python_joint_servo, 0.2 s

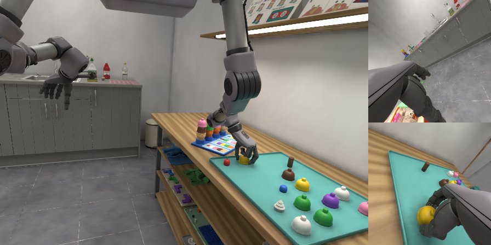R joints -18 12 77 -15 -85 136, 175 -459 803, 0 1 -100, -64 -76 -1, 42, tips 15 17 124, 23 74 125, 5 74 125, -11 40 63, -27 38 57. L joints -30 23 132 157 76 -125, 312 333 1008, 9 21 -97, -76 -61 -21, 96, tips 15 12 123, 26 -105 124, 5 -106 125, -16 -106 122, -40 -102 103. Torso joints 662. Base. Camera -678 14 1211, 94 -20 -27, -19 -98 8
right.servo_j([-0.308, 0.210, 1.346, -0.265, -1.476, 2.376])
right.gripper.move(0.042)
right.move_thumb(0.015, 0.017, 0.124)
right.move_index(0.023, 0.074, 0.125)
right.move_middle(0.005, 0.074, 0.125)
right.move_ring(-0.011, 0.040, 0.063)
right.move_little(-0.027, 0.038, 0.057)
left.servo_j([-0.517, 0.401, 2.311, 2.740, 1.322, -2.189])
left.gripper.move(0.096)
left.move_thumb(0.015, 0.012, 0.123)
left.move_index(0.026, -0.105, 0.124)
left.move_middle(0.005, -0.106, 0.125)
left.move_ring(-0.016, -0.106, 0.122)
left.move_little(-0.040, -0.102, 0.103)
torso.move(0.662)
base.move(0.000, 0.000, 0.000)

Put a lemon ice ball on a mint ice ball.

right.servo_j([-0.312, 0.211, 1.356, -0.264, -1.483, 2.375])
right.gripper.move(0.026)
right.move_thumb(0.016, 0.023, 0.124)
right.move_index(0.023, 0.073, 0.126)
right.move_middle(0.005, 0.072, 0.125)
right.move_ring(-0.011, 0.040, 0.061)
right.move_little(-0.027, 0.038, 0.056)
